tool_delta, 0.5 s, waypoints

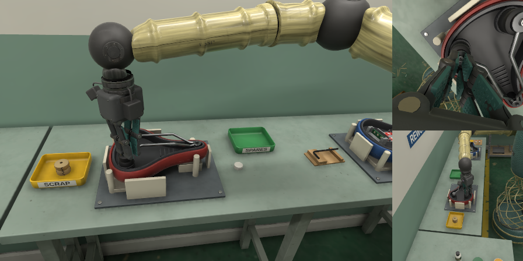R -139 388 491, 4 100 -5, 66 1 75, 9. Camera 511, 3 56 83, 100 -5 0

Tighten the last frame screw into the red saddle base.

R506489501507500617491
